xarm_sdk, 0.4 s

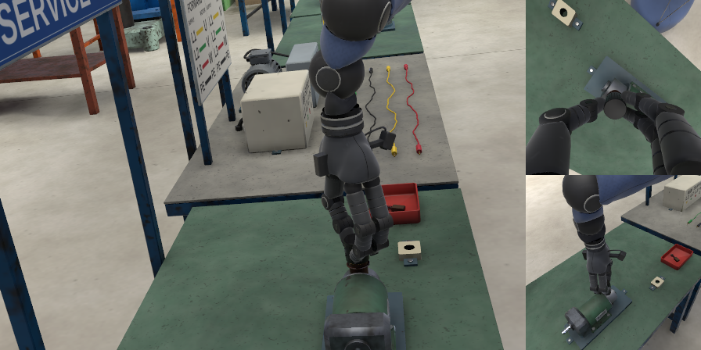R 808 39 147, -1 0 -100, -55 83 0, 24, tips 0 -24 176, 15 22 177, -15 24 178. Base. Camera 733 1033 667, 18 -91 -37, -98 -14 -14
arm.set_servo_cartesian([807.7, 38.7, 146.9, 179.7, -0.4, -146.6])
arm.set_gripper_position(135)
arm.move_thumb(0.0, -23.5, 175.6)
arm.move_index(15.2, 21.8, 177.3)
arm.move_middle(-15.2, 24.5, 177.8)
base.move(0.0, 0.0, 0.0)

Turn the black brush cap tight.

arm.set_servo_cartesian([806.4, 41.3, 146.8, 180.1, -0.5, -190.9])
arm.set_gripper_position(51)
arm.move_thumb(0.0, -0.3, 165.8)
arm.move_index(15.2, 3.6, 170.4)
arm.move_middle(-15.2, 4.7, 170.8)
base.move(0.2, 0.0, 0.0)
